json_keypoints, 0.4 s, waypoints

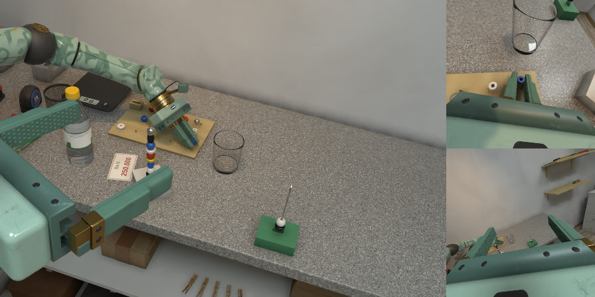R 373 -216 1447, 80 60 -7, 60 -80 -3, 110. L 591 397 923, 53 -56 -63, -73 -69 0, 15. Base. Camera 375 -514 1699, 25 73 -64, 97 -23 11
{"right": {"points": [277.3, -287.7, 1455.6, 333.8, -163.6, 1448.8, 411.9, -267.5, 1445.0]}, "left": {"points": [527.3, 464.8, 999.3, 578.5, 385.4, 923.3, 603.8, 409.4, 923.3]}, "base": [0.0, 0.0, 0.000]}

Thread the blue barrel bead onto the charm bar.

{"right": {"points": [277.6, -287.5, 1455.6, 334.1, -163.5, 1448.8, 412.1, -267.3, 1445.0]}, "left": {"points": [528.9, 456.6, 1045.0, 583.1, 379.8, 969.0, 603.9, 399.9, 969.0]}, "base": [0.0, 0.2, -0.001]}
